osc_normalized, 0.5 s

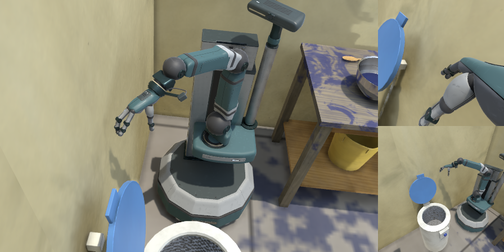R 419 -315 982, 35 -12 -93, 52 -80 30, 96, tips 15 -12 123, 21 106 124, 4 106 125. Camera 1172 -164 1834, -68 2 -73, -6 100 8

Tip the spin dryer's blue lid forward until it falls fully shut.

[0.452, -0.036, -0.533, 0.078, 0.004, 0.082, -1.00, 0.000, 0.000, 0.000, 0.000, 0.000, 0.000, 0.000, 0.000, 0.000]
